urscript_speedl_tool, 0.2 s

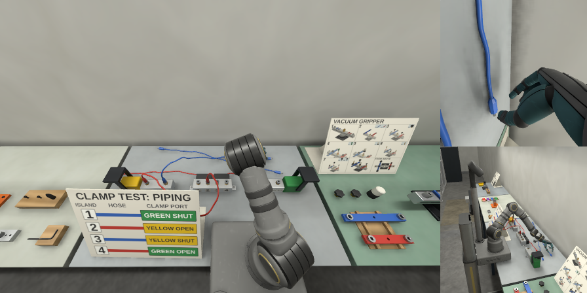R 261 661 518, 74 67 1, 0 -1 100, 16, tips 13 19 104, 13 59 105, 5 36 62. Base. Camera 701, 0 75 66, 100 0 0

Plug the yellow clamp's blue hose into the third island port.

speedl(in_tool([0.023, -0.004, 0.034, 0.10, -0.18, 0.09]), a=5)
rq_move(220)
set_thumb([-0.003, 0.021, 0.000])
set_index([0.003, -0.019, 0.000])
set_middle([0.000, 0.000, 0.000])
set_base([0.000, 0.000, 0.00])
